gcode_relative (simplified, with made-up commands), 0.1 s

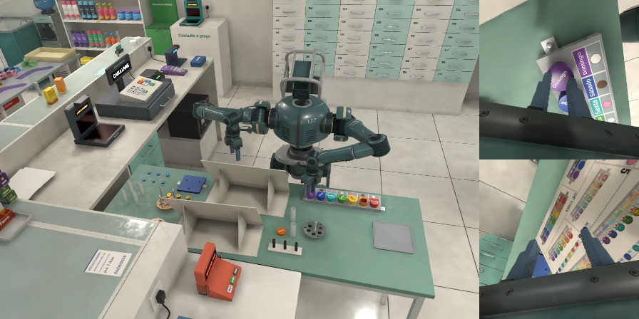R 292 -299 234, -1 1 -100, 78 62 0, 64. L 302 93 59, 0 0 -100, -81 59 0, 24. Base. Camera 1752 169 1335, -77 -24 -60, -25 97 -6

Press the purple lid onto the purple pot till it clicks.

T2 G91 G1 X17.6 Y7.4 Z11.0 A0.1 B0.1 C0.5 S63.8
